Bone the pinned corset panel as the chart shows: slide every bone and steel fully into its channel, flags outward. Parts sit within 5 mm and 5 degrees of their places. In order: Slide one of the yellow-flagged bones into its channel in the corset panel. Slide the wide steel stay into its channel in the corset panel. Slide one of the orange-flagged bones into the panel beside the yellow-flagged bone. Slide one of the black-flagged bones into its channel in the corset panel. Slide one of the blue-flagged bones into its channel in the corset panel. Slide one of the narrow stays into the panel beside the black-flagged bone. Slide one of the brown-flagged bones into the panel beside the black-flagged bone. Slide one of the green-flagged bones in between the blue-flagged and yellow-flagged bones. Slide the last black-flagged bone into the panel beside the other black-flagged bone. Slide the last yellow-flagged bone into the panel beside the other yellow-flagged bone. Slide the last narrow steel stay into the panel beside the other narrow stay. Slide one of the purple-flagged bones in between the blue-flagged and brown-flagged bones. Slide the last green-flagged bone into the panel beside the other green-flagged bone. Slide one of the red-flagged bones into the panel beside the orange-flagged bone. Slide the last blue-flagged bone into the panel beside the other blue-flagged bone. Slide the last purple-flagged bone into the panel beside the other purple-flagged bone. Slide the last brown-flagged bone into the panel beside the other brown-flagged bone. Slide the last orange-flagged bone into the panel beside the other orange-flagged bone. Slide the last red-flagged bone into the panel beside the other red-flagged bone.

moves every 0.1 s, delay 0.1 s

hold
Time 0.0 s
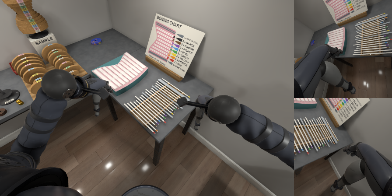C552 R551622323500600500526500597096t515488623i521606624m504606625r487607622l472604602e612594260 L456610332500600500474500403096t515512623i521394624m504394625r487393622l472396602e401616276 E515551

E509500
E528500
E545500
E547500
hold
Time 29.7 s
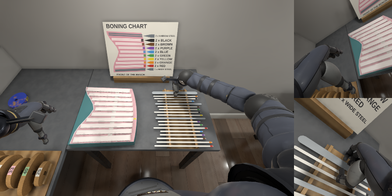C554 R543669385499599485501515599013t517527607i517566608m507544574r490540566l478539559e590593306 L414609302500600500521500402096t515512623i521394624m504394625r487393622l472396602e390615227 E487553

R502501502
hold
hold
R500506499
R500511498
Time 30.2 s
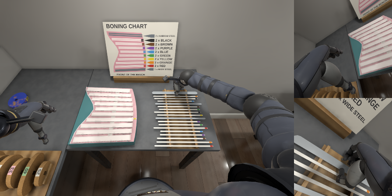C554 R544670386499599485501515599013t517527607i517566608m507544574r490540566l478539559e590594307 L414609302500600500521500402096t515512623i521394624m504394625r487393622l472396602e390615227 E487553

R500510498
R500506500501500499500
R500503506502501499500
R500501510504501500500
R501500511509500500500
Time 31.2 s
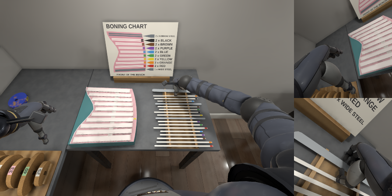C554 R544674391500600500502500600013t517527607i517566608m507544574r490540566l478539559e588596306 L414609302500600500521500402096t515512623i521394624m504394625r487393622l472396602e390615227 E487553

R500500500
hold
Rt500505500i500495500
hold
Ri500495500
Rt500499499i500499499
Rt501502498i501497498m500500498r500500499l501500499
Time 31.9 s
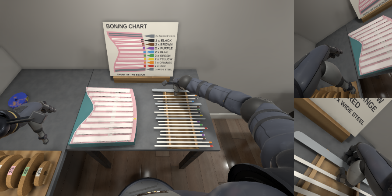C554 R544674391500600500502500600009t517530607i518563608m507544574r490540566l478539559e589596306 L414609302500600500521500402096t515512623i521394624m504394625r487393622l472396602e390615227 E487553

Rm500500497r500500497l501500497
R500499500t501504499i501496499m500500497
R500496500t500503499m500500497r500500497l500500497
R500490499t500503499i500496499m500500497r500500497l500501498
R500482498t500504498i500496498m500500497r500501498
R498477491l500501499
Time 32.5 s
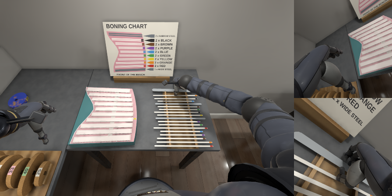C554 R544672391500600500502500600007t518531606i518562608m507544570r490540562l479539556e590596305 L414609302500600500521500402096t515512623i521394624m504394625r487393622l472396602e390615227 E487553

R495476481
R492480469500499500500
R490488458
R488495451499499501500e519499484
R487499450e517500484
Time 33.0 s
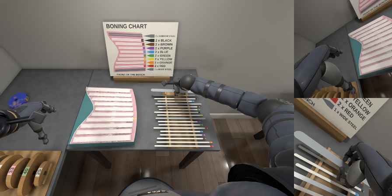C554 R541661378500600501501499600007t518531606i518562608m507544568r491541561l479540555e600593300 L414609302500600500521500402096t515512623i521394624m504394625r487393622l472396602e390615227 E487553

R487501450e513502485
R487502449500499500500e511504485
R487501449e509504486
R488501449499499500500
R487501449499499501500
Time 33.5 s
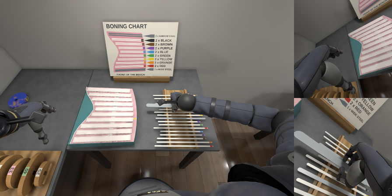C554 R534661350499600501500499600007t518531606i518562608m507544568r491541561l479540555e607594292 L414609302500600500521500402096t515512623i521394624m504394625r487393622l472396602e390615227 E487553

R487501450499499501500
R488500452
R489500454500499500500
R490501460500498500500e498509492
R491501467
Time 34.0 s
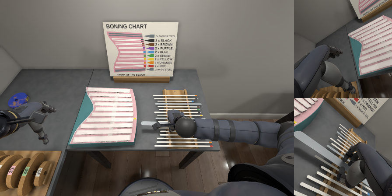C554 R527662324498600501498499600007t518531606i518562608m507544568r491541561l479540555e608600284 L414609302500600500521500402096t515512623i521394624m504394625r487393622l472396602e390615227 E487553

R494500477
R496500485
R498501492
R499500497
hold
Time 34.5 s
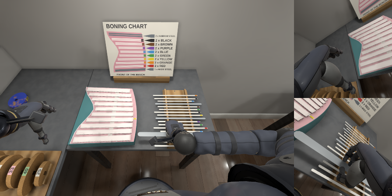C554 R524662312498600500497499600007t518531606i518563608m507544568r491541561l479540555e607603281 L414609302500600500521500402096t515512623i521394624m504394625r487393622l472396602e390615227 E487553

R500500500
hold
R498501500500499499500
R495503499500497496500
R493504499500496495500
R491504500
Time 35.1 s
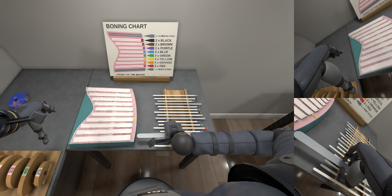C554 R523663312502600500493500600007t518531606i518563608m507544568r491541561l479540555e604605283 L414609302500600500521500402096t515512623i521394624m504394625r487393622l472396602e390615227 E487553

R490504500
R488506499
R487507499t500503499i501494497m500500499r499501499
R486504499
R481501499e482509506
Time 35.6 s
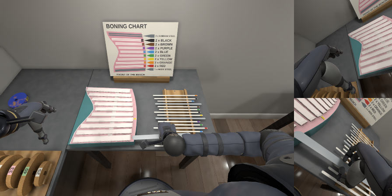C554 R516666311503600500493500600007t518531607i518562608m507544567r490542560l478541555e597610283 L414609302500600500521500402096t515512623i521394624m504394625r487393622l472396602e390615227 E487553

R473500499e474513508
R468500499e469515507
R469500499
R470500499
R470500498
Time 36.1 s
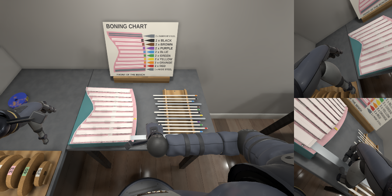C554 R502666311503600500493500600007t518531607i518562608m507544567r490542560l478541555e585616286 L414609302500600500521500402096t515512623i521394624m504394625r487393622l472396602e390615227 E487553

R470500498
R470500499e469507505
R476500499
hold
R498500499
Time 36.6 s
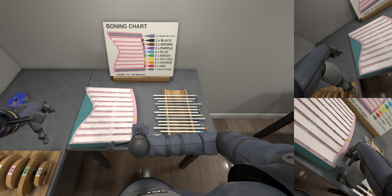C554 R488666311503600500493500600007t518531607i518562608m507544567r490542560l478541555e570620288 L414609302500600500521500402096t515512623i521394624m504394625r487393622l472396602e391615227 E487553

hold
hold
R500500500
Rt500503499i501496499
Rt500501500i500499500
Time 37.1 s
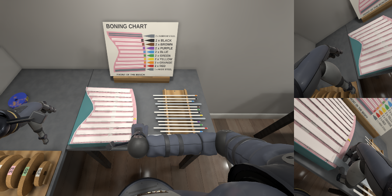C554 R487666311503600500493500600007t518531607i518562608m507544567r490542560l478541555e569620288 L414609302500600500521500402096t515512623i521394624m504394625r487393622l472396602e390615227 E487553

R501500500t500499500i500501500
Rt500497500i500502499
Rt500496501i500504499
Rt500498500m500500501r500500501l500500501
Rm500500504r500499503l500499502
